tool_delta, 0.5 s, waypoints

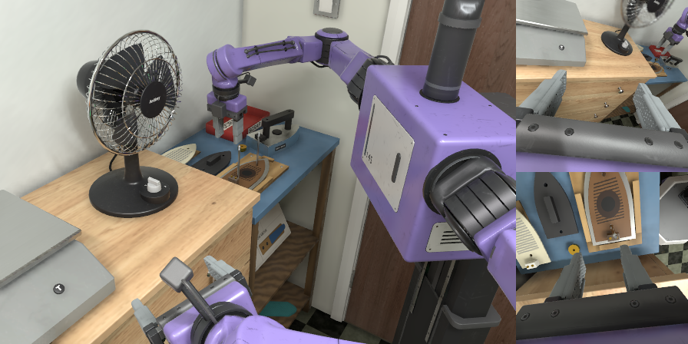R -47 606 1175, 6 99 11, 85 1 -52, 50. L -76 455 450, -46 36 81, 80 -22 56, 94. Base. Camera 775, 3 52 85, 100 -5 0

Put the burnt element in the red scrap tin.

R474524557500505499503 L500500500 B500500500
